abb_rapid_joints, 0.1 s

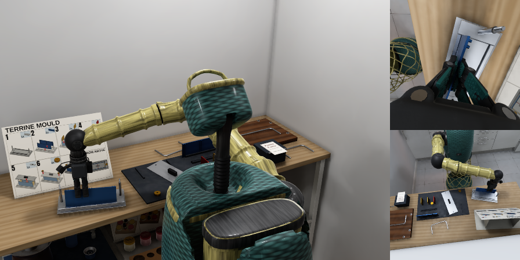R joints 107 -1 76 86 108 77 4, 664 290 79, 1 1 -100, 98 -20 1, 4. Torso joints 591. Base. Camera -885 509 1073, 82 -38 -43, -41 -91 1
MoveAbsJ [107.4,-1.3,75.5,85.7,108.5,76.7,4.4], vmax, fine, tool0;
g_MoveTo 3.9;
Set_torso [590.9];
Set_base [0.0,0.0,0.0];

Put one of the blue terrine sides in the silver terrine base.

MoveAbsJ [107.4,-1.6,75.4,85.5,108.5,77.0,4.3], vmax, fine, tool0;
g_MoveTo 0.3;
Set_base [0.2,0.0,0.0];
